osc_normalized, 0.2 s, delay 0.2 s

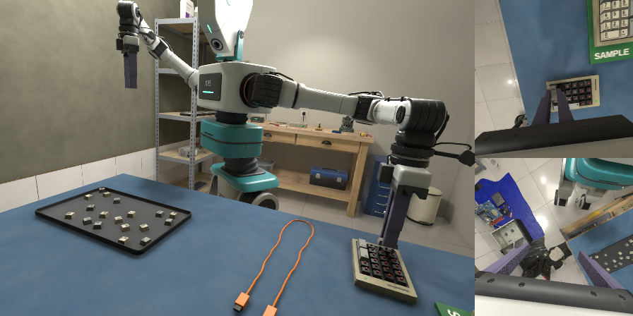R 395 -180 325, 0 0 -100, 0 100 0, 128. L 7 659 46, 0 0 -100, 80 61 0, 15. Camera 536 881 316, -51 -83 -25, -86 51 8

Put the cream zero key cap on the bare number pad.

[0.000, 0.000, 0.000, 0.000, 0.000, 0.000, -1.00, 0.001, 0.000, -0.011, -0.004, 0.006, -0.001, 0.53]
